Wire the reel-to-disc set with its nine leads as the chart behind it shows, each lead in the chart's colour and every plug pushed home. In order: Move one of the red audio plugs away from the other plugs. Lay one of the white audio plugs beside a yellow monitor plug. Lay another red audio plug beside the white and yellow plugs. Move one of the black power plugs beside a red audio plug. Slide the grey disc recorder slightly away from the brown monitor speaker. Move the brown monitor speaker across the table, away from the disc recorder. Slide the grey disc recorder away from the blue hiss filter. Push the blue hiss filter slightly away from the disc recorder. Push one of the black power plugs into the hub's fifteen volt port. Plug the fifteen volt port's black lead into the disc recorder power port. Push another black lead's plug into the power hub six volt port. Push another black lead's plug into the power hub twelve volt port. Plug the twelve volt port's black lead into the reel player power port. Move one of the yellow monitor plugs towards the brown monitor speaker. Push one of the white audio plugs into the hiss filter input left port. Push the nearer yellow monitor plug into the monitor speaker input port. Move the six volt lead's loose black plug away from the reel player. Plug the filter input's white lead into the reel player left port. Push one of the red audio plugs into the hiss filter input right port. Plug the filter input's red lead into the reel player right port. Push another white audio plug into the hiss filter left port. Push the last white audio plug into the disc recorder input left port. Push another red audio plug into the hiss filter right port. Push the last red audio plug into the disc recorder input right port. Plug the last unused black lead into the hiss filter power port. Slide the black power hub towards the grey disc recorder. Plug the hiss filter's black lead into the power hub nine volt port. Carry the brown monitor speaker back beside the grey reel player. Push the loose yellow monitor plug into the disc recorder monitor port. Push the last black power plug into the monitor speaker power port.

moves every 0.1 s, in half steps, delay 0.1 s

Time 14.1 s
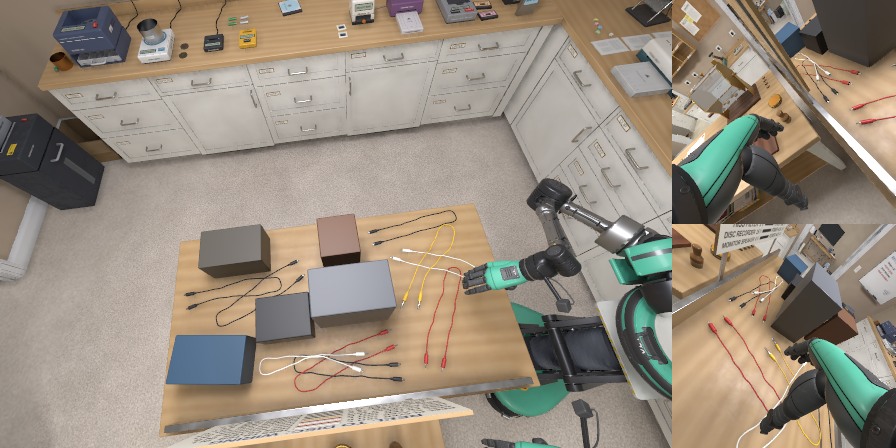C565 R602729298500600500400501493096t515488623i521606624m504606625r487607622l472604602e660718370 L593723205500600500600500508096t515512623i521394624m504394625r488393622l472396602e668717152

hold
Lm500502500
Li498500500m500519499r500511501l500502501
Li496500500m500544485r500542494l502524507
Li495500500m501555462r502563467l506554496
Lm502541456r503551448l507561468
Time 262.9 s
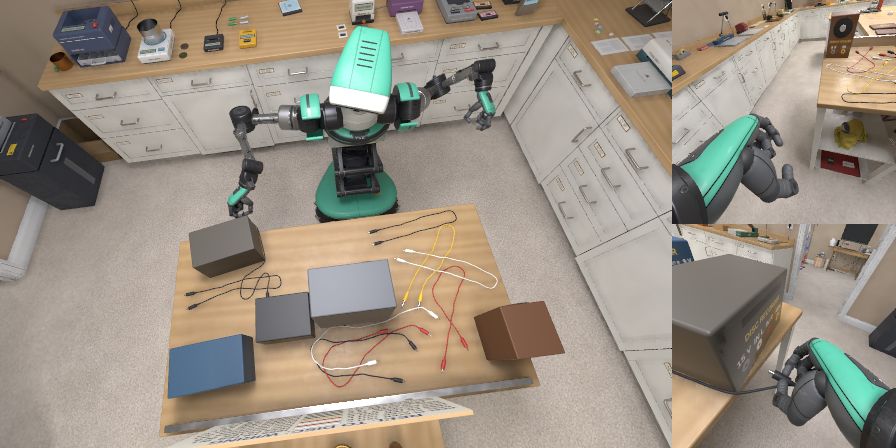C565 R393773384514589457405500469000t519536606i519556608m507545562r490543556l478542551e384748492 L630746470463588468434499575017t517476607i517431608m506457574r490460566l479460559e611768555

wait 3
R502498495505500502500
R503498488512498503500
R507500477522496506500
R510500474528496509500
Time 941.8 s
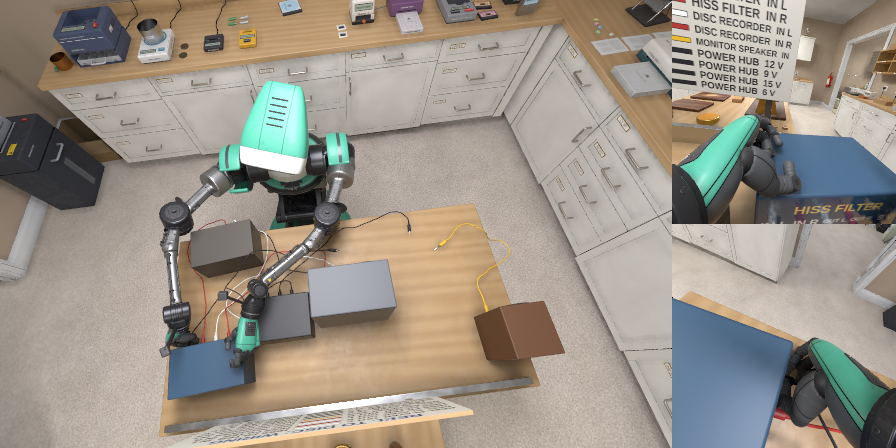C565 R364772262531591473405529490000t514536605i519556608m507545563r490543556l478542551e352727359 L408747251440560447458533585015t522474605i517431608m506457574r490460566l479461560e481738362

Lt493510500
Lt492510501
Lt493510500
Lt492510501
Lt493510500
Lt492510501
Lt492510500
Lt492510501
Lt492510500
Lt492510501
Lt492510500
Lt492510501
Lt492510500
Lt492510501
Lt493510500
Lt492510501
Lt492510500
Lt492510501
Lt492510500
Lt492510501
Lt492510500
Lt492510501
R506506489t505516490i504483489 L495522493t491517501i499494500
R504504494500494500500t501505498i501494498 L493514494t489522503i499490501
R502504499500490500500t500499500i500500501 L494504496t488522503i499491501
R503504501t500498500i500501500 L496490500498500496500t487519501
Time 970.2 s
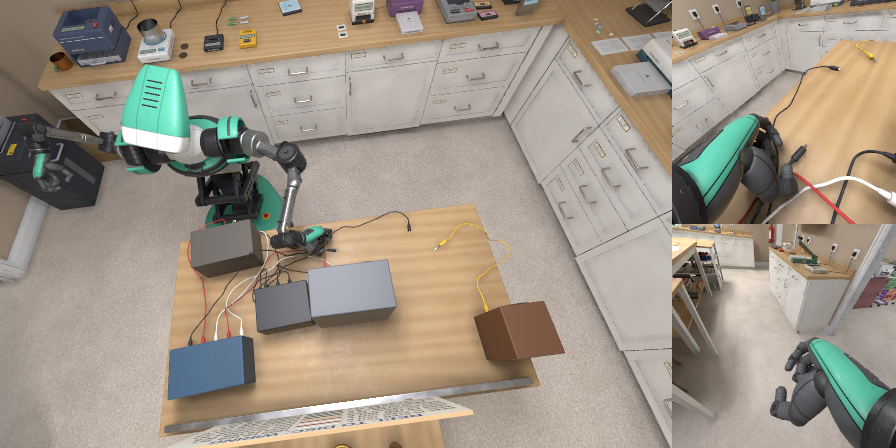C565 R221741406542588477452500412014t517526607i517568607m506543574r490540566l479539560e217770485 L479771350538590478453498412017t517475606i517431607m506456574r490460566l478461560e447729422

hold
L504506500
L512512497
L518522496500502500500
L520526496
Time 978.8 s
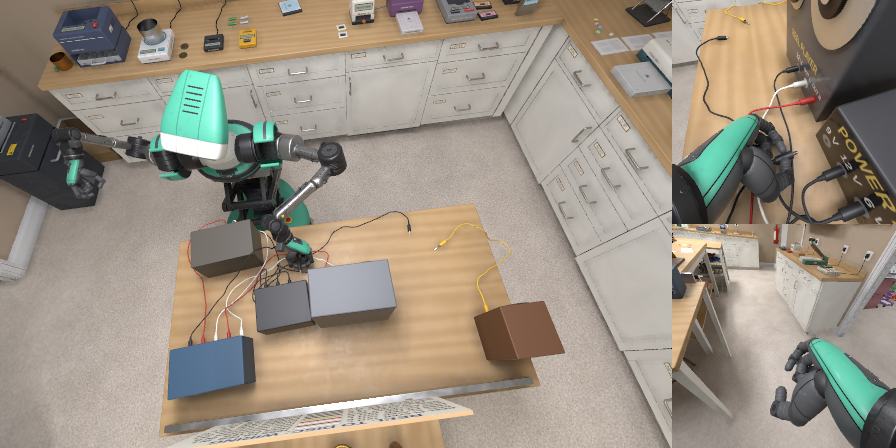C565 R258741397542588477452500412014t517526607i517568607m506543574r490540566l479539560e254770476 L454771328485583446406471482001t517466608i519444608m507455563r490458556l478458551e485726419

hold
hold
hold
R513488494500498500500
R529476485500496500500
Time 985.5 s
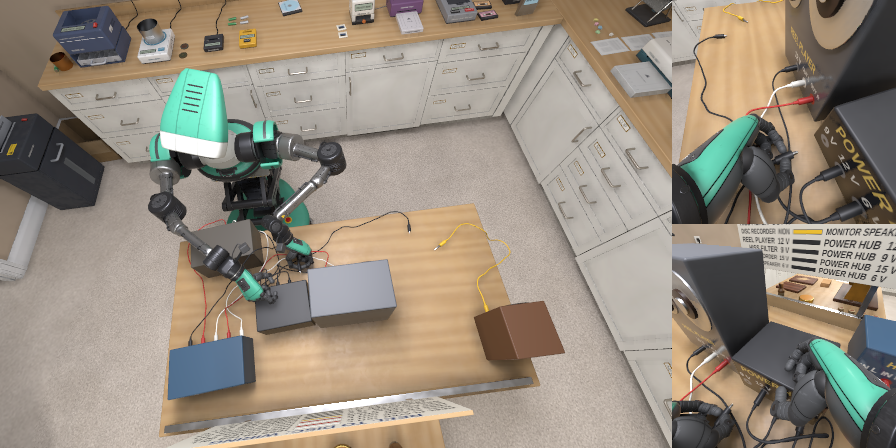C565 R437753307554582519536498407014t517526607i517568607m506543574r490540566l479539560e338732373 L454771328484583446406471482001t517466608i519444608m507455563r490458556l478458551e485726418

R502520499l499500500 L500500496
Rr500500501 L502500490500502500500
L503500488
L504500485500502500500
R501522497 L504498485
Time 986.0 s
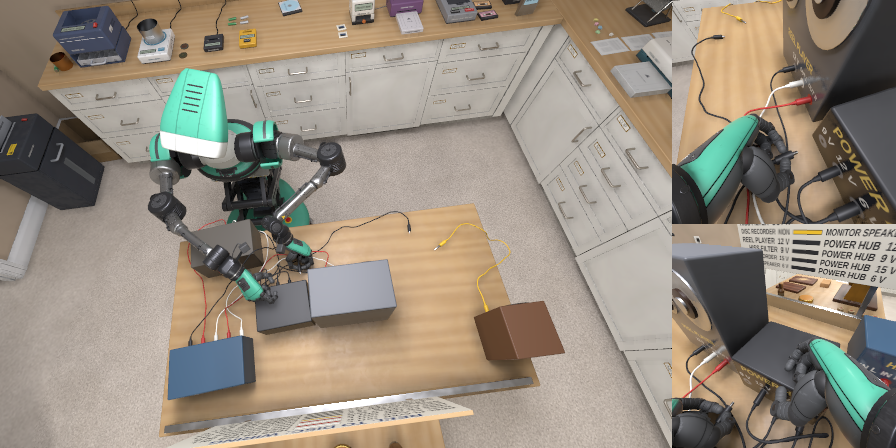C565 R437753307554582519535498407014t517526607i517568607m506543574r490540566l478539560e337732373 L455771326484583446406471483001t517466608i519444608m507455563r490458556l478458551e485726418

L504498485
L503500486500502500500t503476482r500499500
Rr501501500 L504502485
L504500485
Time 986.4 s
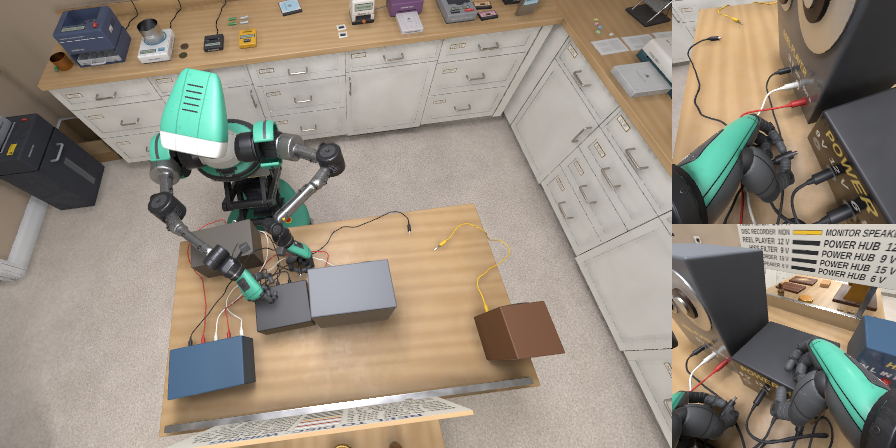C565 R437753307554582518535498407014t517526607i517568607m506543574r490540566l478539559e337732373 L455770324483583446406471484001t517466608i519444608m507455563r490458556l478458551e484726417

L503500486498502501500
Rl501501501 L503500486
L504500485
L504500485
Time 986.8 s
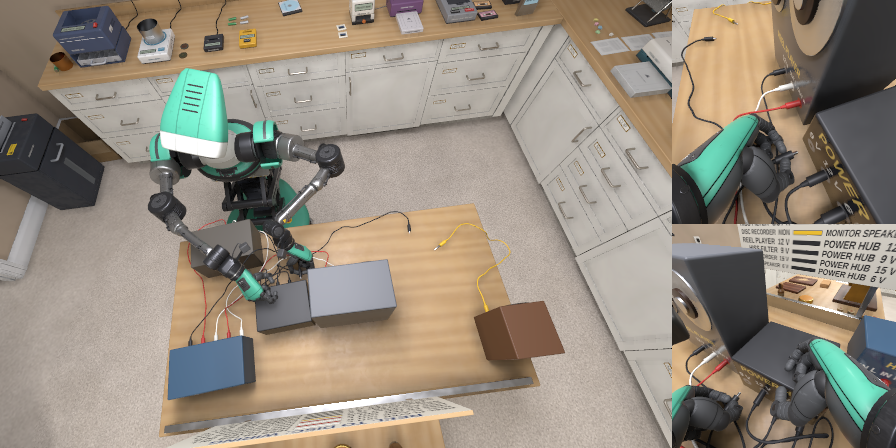C565 R437753307554582518536498407014t517526607i517568607m506543574r490540566l479539560e337732373 L456770322483582446406470486001t517466608i519444608m507455563r490457556l478458551e484726416

R501522497r500501501 L503500486500502500500
L504500485
L504500485
Rr500500501l499499500 L504500485500502500500
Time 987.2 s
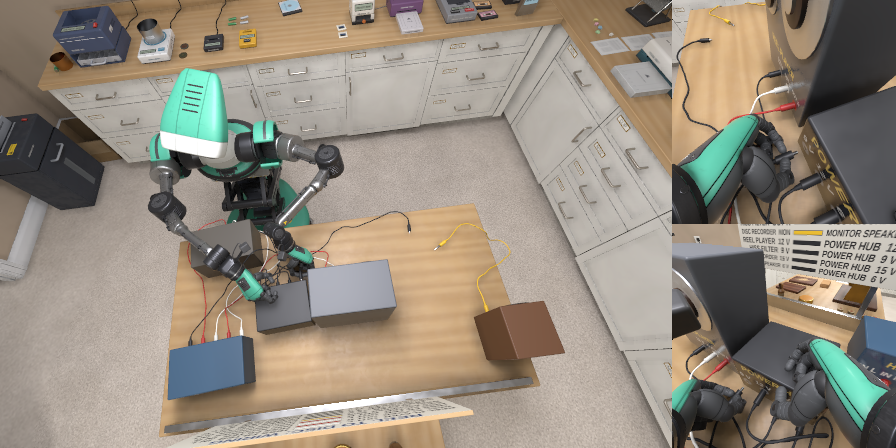C565 R437753307554582518536498407014t517526607i517568607m506543574r490541566l479540560e338732373 L456770319482582446405470486001t517466608i519444608m507455563r490457556l478458551e483726415

L503502486
L503502486
L503502488
L502502490
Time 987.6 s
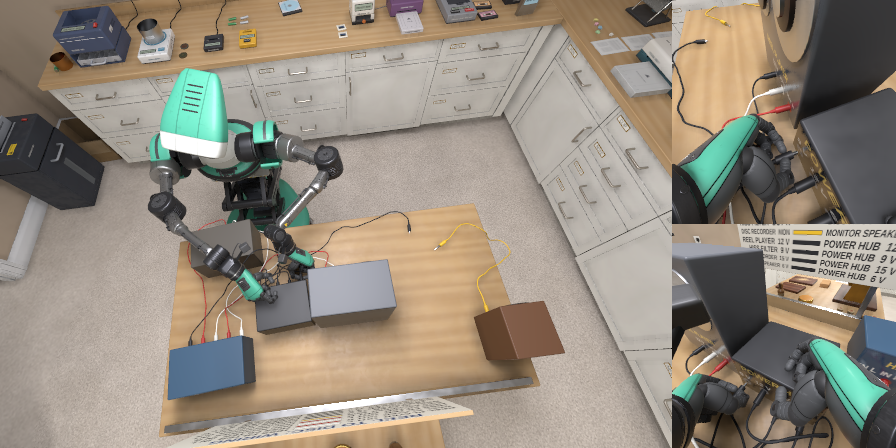C565 R437753307554582518535498407014t517526607i517568607m506543574r490540566l479539560e337732373 L457769317482582446405470487001t517466608i519444608m507455563r490457556l478458551e482726414

L502502490
L501500488
Rr501501500 L501500487
L500502496
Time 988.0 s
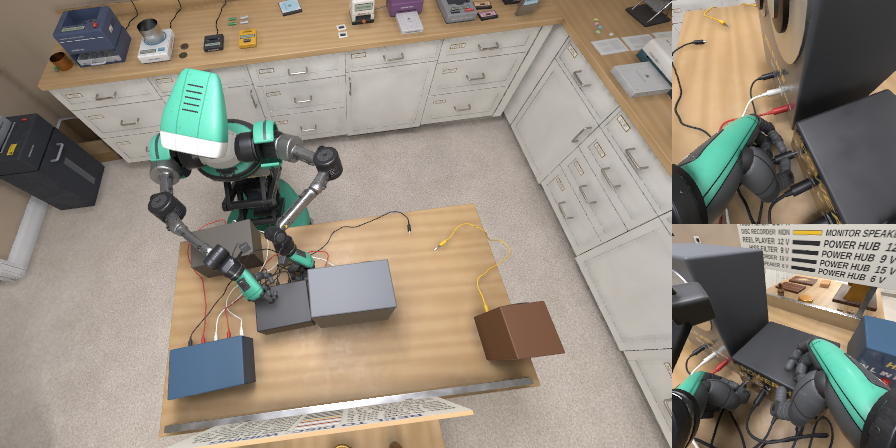C565 R437753307554582518535498406014t517526607i517568607m506543574r490540566l479539560e337732373 L457769316482582446405470487001t517466607i519444609m507455563r490457556l478458551e482726413

hold
Rl501501500
R501524497
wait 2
Rr500500501
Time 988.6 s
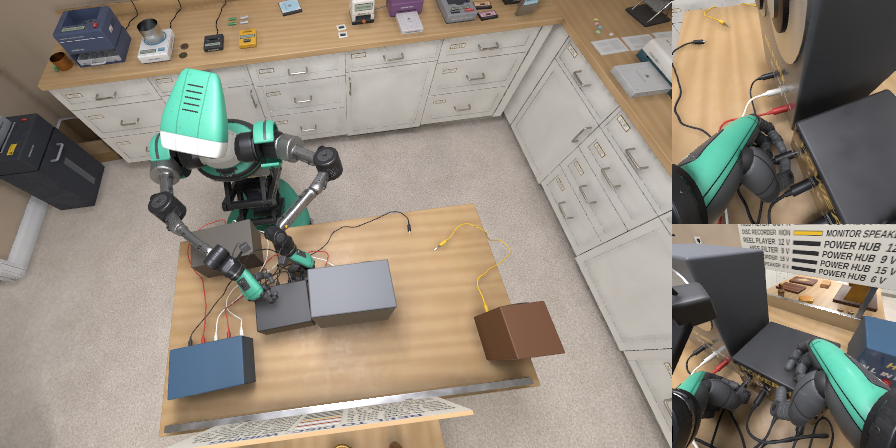C565 R437753307554582518536498407014t517526607i517568607m506543574r490541566l480540560e337732373 L457770316482582446405470487001t517466607i519444609m507455563r490457556l478458551e482726413

L499500494499498498500
L499500492497494499500
Rl499499500 L499500487496494500500
L500502485497494499500
L500502480498494501500
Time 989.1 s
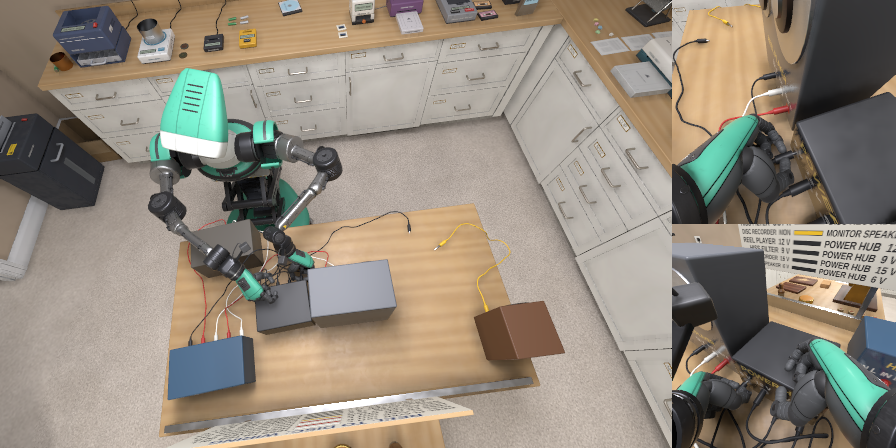C565 R437753307553582518536498407014t517526607i517568607m506543574r490540566l479539560e338732373 L457770315484581444406471485001t517466607i519444609m507455563r490457556l478458551e481726412

Rl500500499 L501502478
L502502475500496500500
L502502475500496500500
Rr500500499 L501504473500494500500
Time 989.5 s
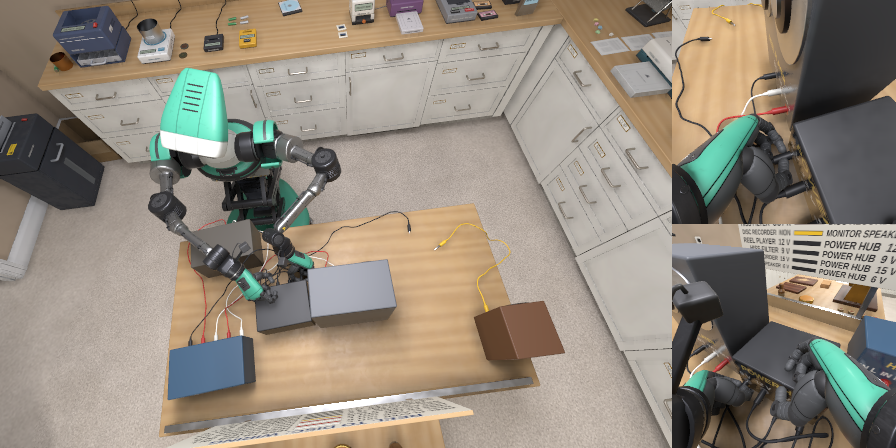C565 R437753307554582518536498407014t517526607i517568607m506543574r490540567l479539560e337732373 L458769314486581443406471482001t515465607i519443609m507455563r490457556l478458551e480726410

R501526497 L501502478
hold
L500504480
hold
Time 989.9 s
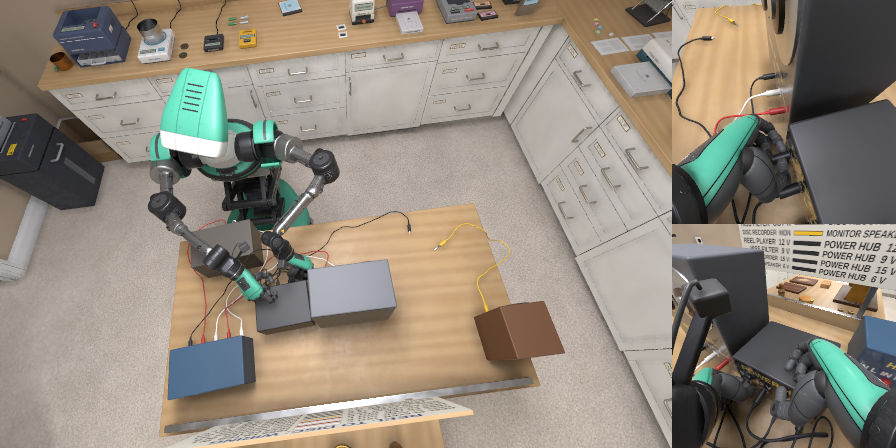C565 R437753307554582519536497407014t517526607i517568607m506543574r490540567l479539559e337732373 L458770312487581443407471479000t513464606i518442610m507455563r490457556l478458551e479726409

L502502484
R503522497 L501502488500502500500t504487493i503515490
R503512497 L500500496500508500500t500499499i500502499
R501498497 L500500500500510500500t500501500i500499500
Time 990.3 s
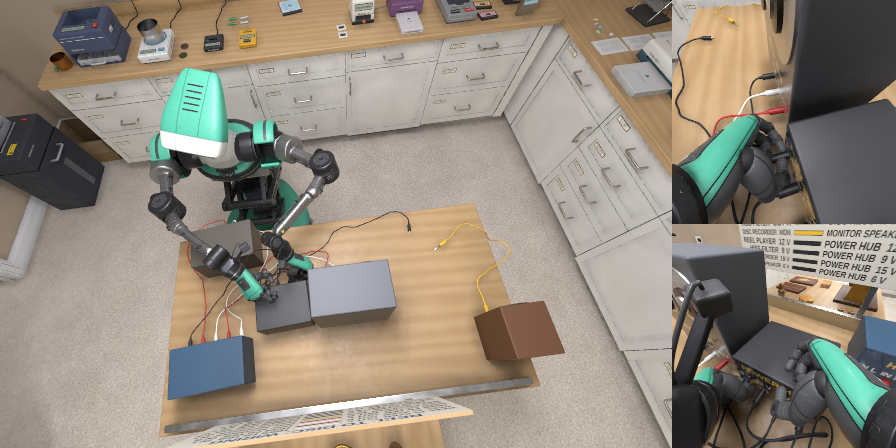C565 R437753307554582519536498407014t517526607i517568607m506543574r490540566l479539559e337732373 L458770312487581443406471480000t513464606i519442610m507455563r490457556l478458551e479726409

R496476500r501500499e495480504 L500500500t500502500i500498500
R482450508503504497500l500500501e473466499 L499498503t500503500i500498500
R462432523501508497500 L498492510t500503500i500497500
R445432535502510499500 L496484521t501508502i499491499m500501504r500502502l500501501
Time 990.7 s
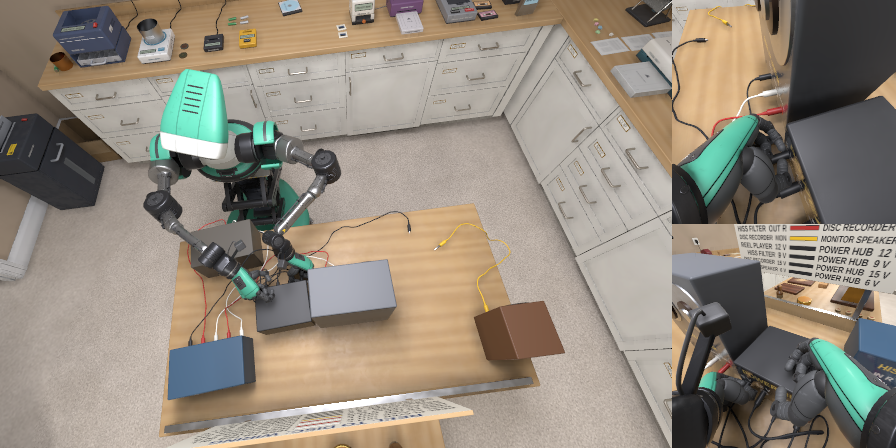C565 R433744309555581519533500406014t517526607i517568607m506543574r491540565l479539560e332726372 L457769313485581443406471483005t513467605i518440609m507455563r490457556l478458551e480726410

R433432542501512502500r499500501 L496474537500502500500t503507501m500500506r500501504l500502505
R425440548501512502500 L502468554501508497500m500500506r500501503l500501504
R418458551501512502500 L512468571500516496500t503501500i500499499m500500506r500501506l500501503e535500561
R409476551501512502500 L521472587502522495500m500501505r500501505l500500502e545510583
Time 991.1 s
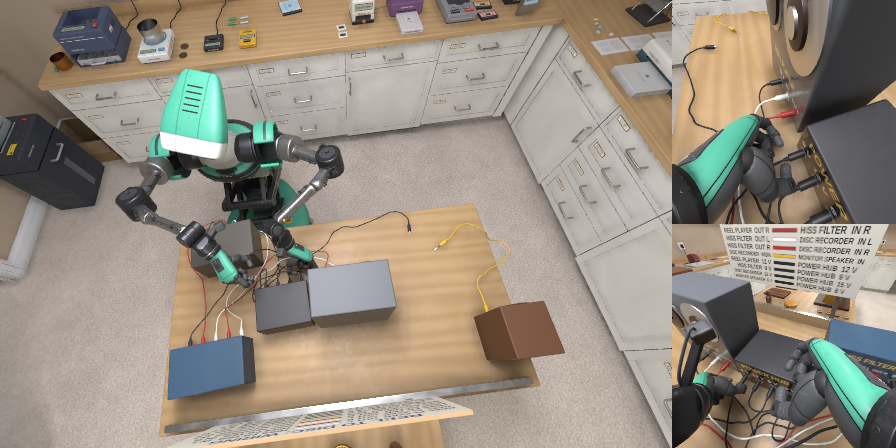C565 R421733316556582514525500403014t517526607i517568607m506543574r490540566l479539560e317719372 L457764321484581444405472487015t516474606i517432608m507456569r490459560l478460555e483726416

R402490551502512504500 L526476600503528492500r500501505e548524599
R400496550502512504500 L531476605503530492500m500500502r500500502l501500502
R400500550502512504500 L531476606502532490500r500500502
R401500552502512504500e407498536 L531476606502532490500r500500501l500500502
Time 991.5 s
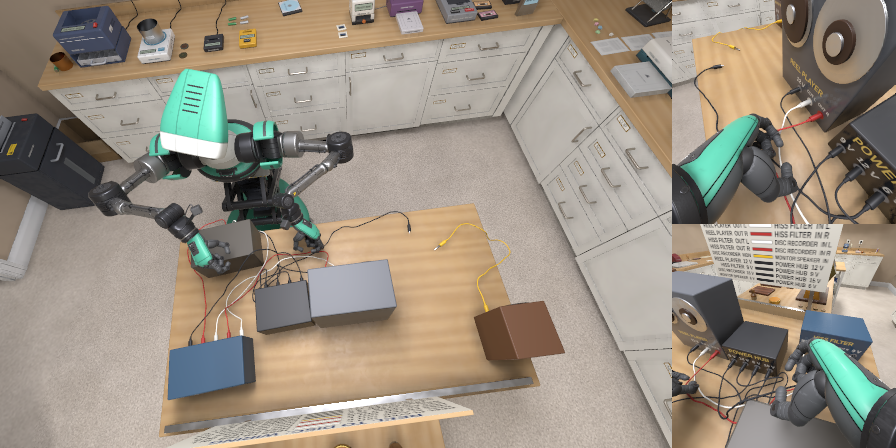C565 R400731327556582509516500401014t517526607i517568607m506543574r490540566l479539560e295716376 L463758342478583449403477505014t517474607i518432608m507456574r490460565l478460557e493730435

R401500552502512504500e406500545 L531478606502532490500l500500502
R400500550502512504500e412508547 L531478605500532491500
R400502550502512504500e418512551 L531478605500532491500
R400498550502512504500 L532476604500532491500l501501500e480568603
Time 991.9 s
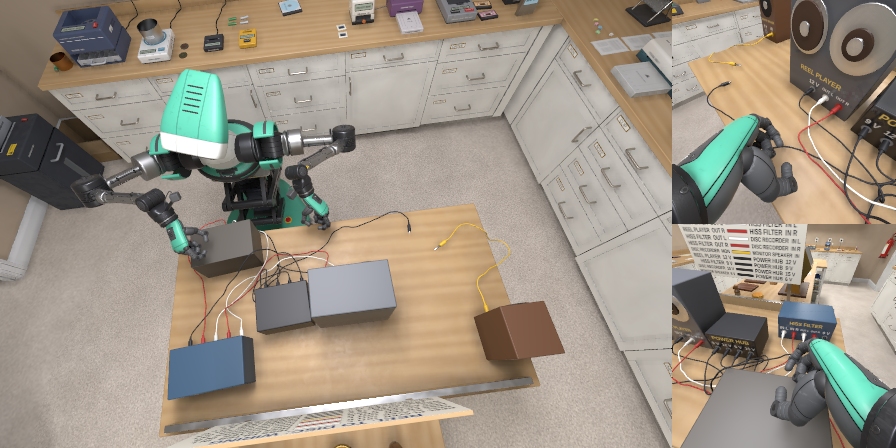C565 R377732338556583503505500400014t517526607i517568607m506543574r490540566l479539560e271717387 L470753367471585455406484530014t517473607i518432608m507456574r490460566l478460559e495748464

R398500551502512504500 L533476606500532491500e469562599
R398500551502512504500 L533478606500532489500e460558592
R400498550502512504500 L531476605500532489500e454554590
R400500550502512504500 L531476605499532492500e447540584
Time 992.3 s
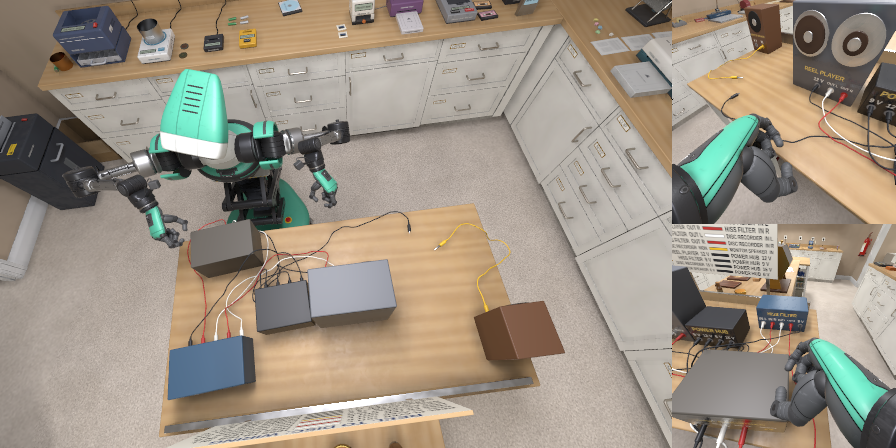C565 R356732349555584498495501400014t517526607i517568607m506543574r490540566l479539560e255723401 L476748389468586461414491551014t517474607i518432608m507456574r490460566l479461559e487761483

R401500552502512504500 L531474605499532492500
R399500553502512504500 L532476604499532492500e449536562
R398500551502512504500 L532476602497530493500e453528547
R398500551503512503500 L529478590498528495500e468526527
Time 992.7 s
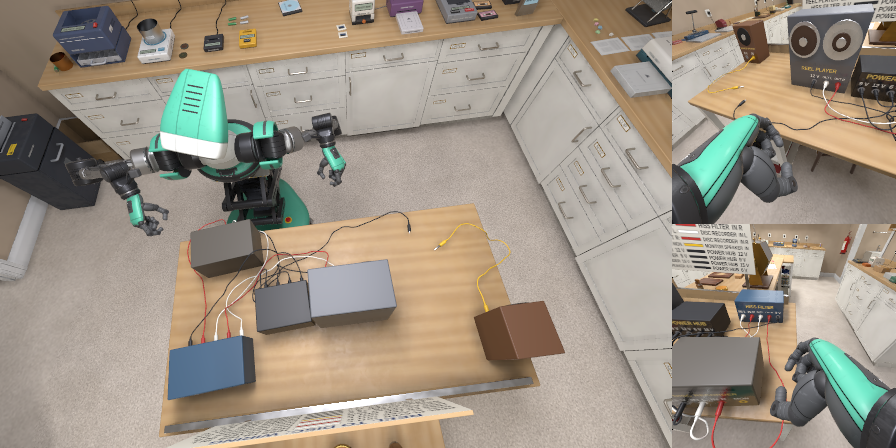C565 R338732358554584494487501401014t517526607i517568607m506543574r490540566l479539560e246729414 L481744408465587465426497567014t517474607i518432608m507456574r490460566l479461559e479767494

R398498551503512503500 L521482567498522496500e483516512
R400500550502512504500 L514490542499514498500e488504512
R400498550502512504500
R398500551502512504500 L502498505
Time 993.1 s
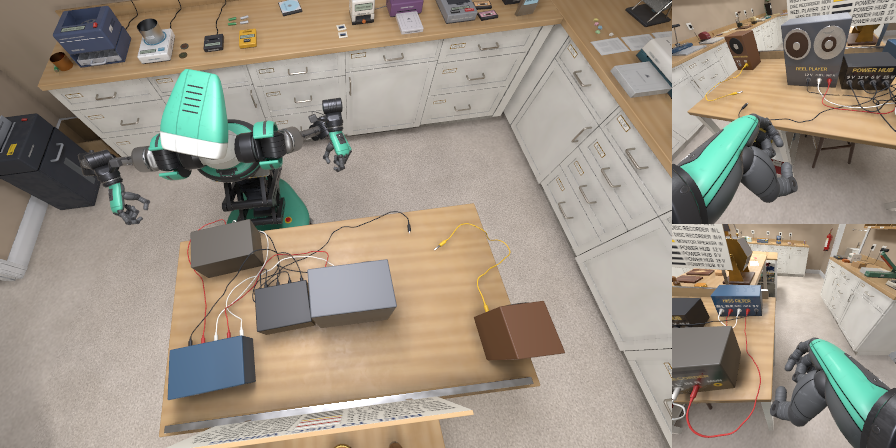C565 R317732368552585490478501402014t517526607i517568607m506543574r490540566l479539560e240741432 L485741421463587468435500576014t517474607i518432608m507456574r490460566l479461559e474771498

R398500551502512504500
R398500551502512504500 L500500500
R398500551503514503500e513544571
R399498553503514503500e517534564
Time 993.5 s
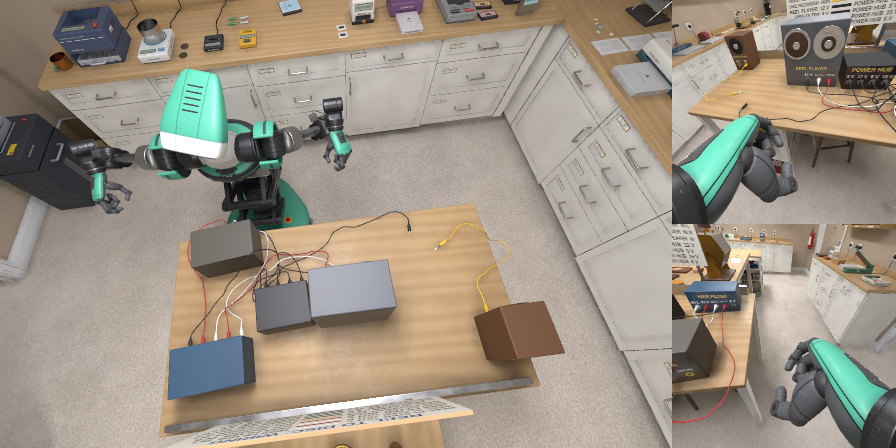C565 R297732379550586485469502405014t517526607i517568607m506543574r490540566l479539560e241753449 L485741421463587468435500576014t517474607i518432608m507456574r490460566l479461559e473770499

R399500553503512503500e521530567
R401506552502512504500e527526578
R404518551502512504500e535522579
R410532548502514504500
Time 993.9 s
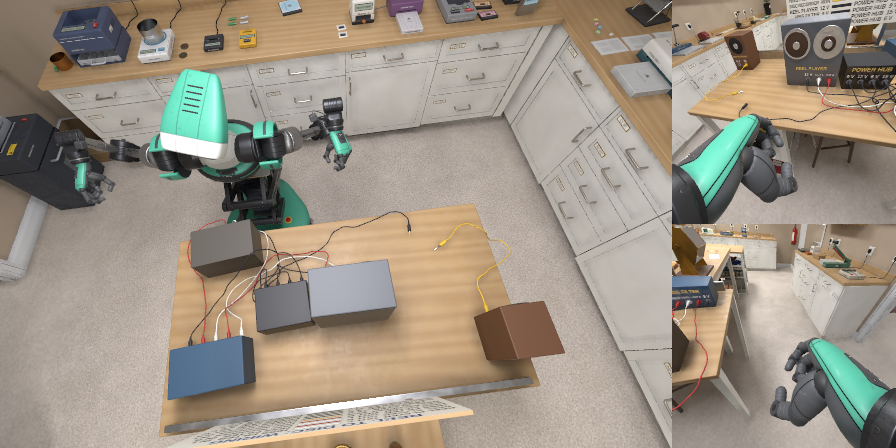C565 R276733389547586482460502408014t517526607i517568607m506543574r490540566l479539560e245760464 L485741421463587469435500576014t517474607i518432608m507456574r490460566l479461559e474770499

R417546545502514504500
R432552539503512503500
R449540529502508504500
R468526516501504502500
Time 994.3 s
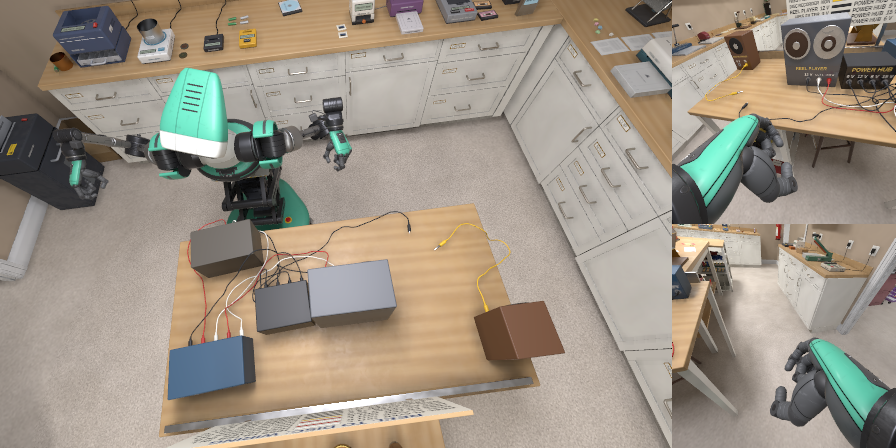C565 R260742398544587479452503412014t517526607i517568607m506543574r490540566l479539560e254768477 L485741421463587468435500576014t517474607i518432608m507456574r490460566l479461559e473770499

hold
hold
hold
hold
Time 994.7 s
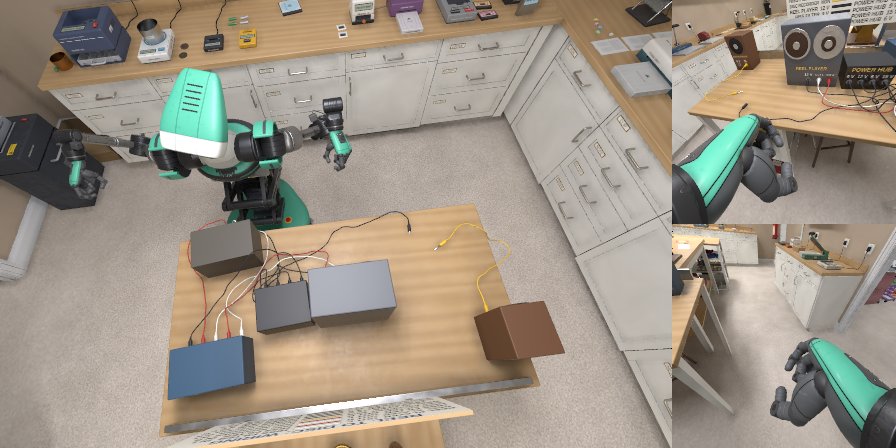C565 R257744399544587478451503413014t517526607i517568607m506543574r490540566l479539560e256770480 L485741421463587468435500576014t517474607i518432608m507456574r490460566l479461559e473770499

R501500502
hold
R502500499
hold
hold
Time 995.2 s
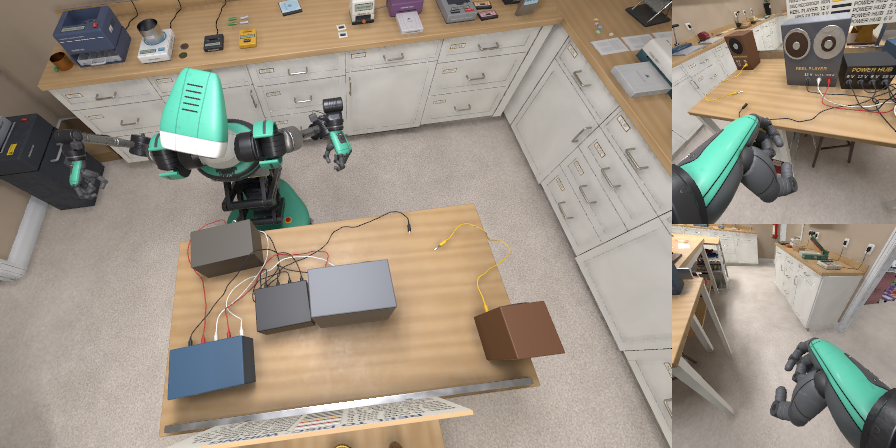C565 R257744399543587478451503413014t517526607i517568607m506543574r490540566l479539560e257770480 L485741421463587468435500576014t517474607i518432608m507456574r490460566l479461559e473770499

hold
B500501500
B500504500
B501509500
B502514500
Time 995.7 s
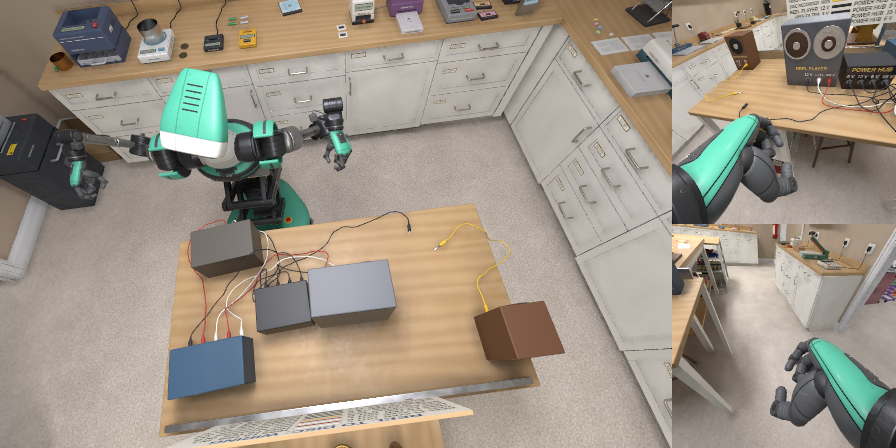C565 R258744399544587478451503413014t517526607i517568607m506543574r490540566l479539560e257770480 L485741421463588469435500576014t517474607i518432608m507456574r490460566l479461559e474770499

B502519500
B502524500
B503529500
B503533500
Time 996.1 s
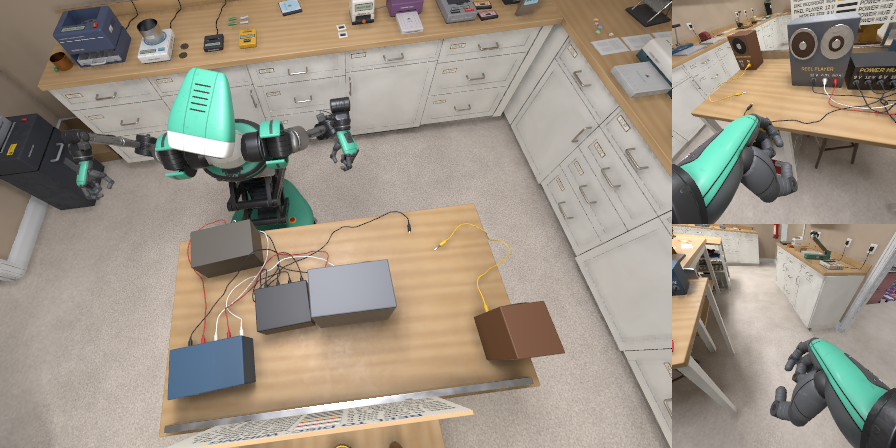C565 R265744399544587478451503413014t517526607i517568607m506543574r490540566l479539560e265770480 L493741421463588469435500576014t517474607i518432608m507456574r490460566l479461559e481770499

B504538500
B504542500
B505547500
B505550501
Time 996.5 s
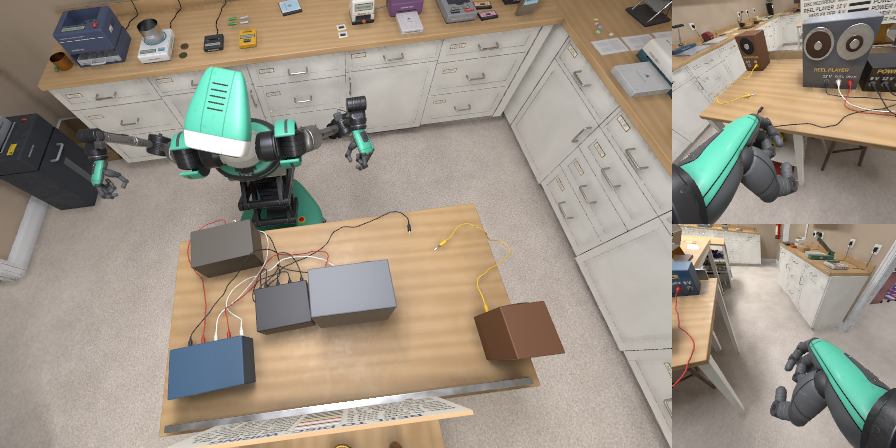C565 R283744399544587478451503413014t517526607i517568607m506543574r490540566l479539560e285770480 L511741422463588469435500576014t517474607i518432608m507456574r490460566l479461559e502770499

B506554500
B506557500
B506561500
B506563501
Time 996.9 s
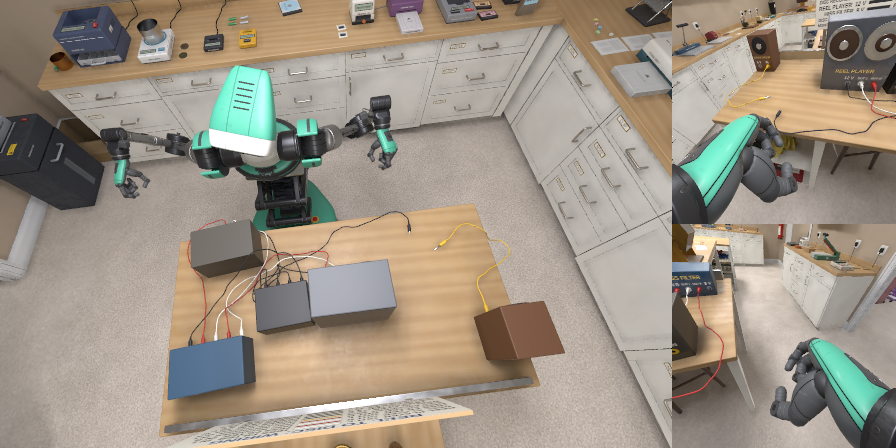C565 R306744399544587478452503413014t517526607i517568607m506543574r490540566l479539560e309770480 L534741422463588468435500576014t517474607i518432608m507456574r490460566l479461559e526770500

B507565500
B507567500
B507569500
B507570500
